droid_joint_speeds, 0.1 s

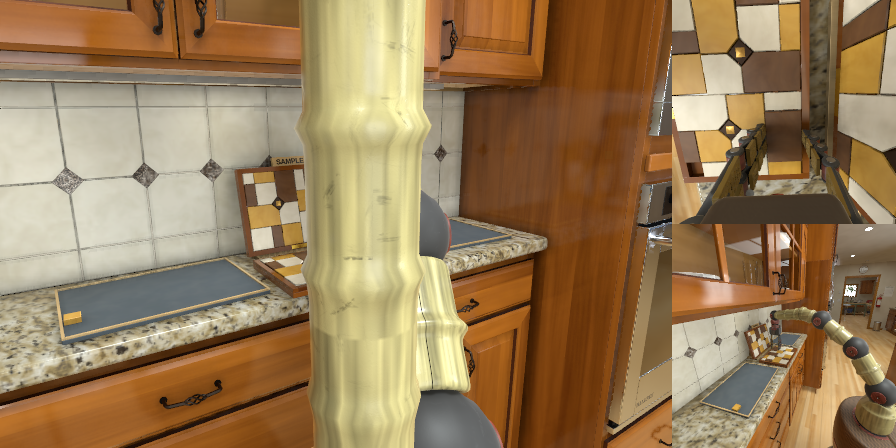R joints 45 38 11 49 0 82 -115, 561 -534 45, 0 0 -100, 94 -34 0, 54. Torso joints 28. Base. Camera -121 322 351, 61 -76 -23, -78 -63 -2

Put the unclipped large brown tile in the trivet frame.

[0.03, -0.04, 0.02, 0.05, 0.08, -0.04, -0.05, 0.47, 0.000, 0.000, 0.000, 0.00]
